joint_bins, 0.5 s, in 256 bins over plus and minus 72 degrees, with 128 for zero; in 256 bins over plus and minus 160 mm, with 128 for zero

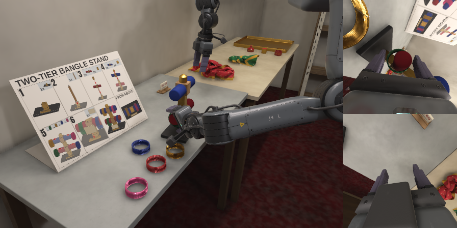R joints 92 40 -125 116 -55 -19 131, 401 -200 157, 13 2 -99, 50 -87 5, 70. L joints -10 21 3 85 -57 2 -70, 436 186 77, 53 -75 -39, 48 -11 87, 75. Torso joints 577. Base. Camera 285 983 532, 18 -86 -47, -98 -21 1

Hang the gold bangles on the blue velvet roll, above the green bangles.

128 128 128 128 128 128 128 190 124 131 131 132 126 130 130 203 128 128 128 128
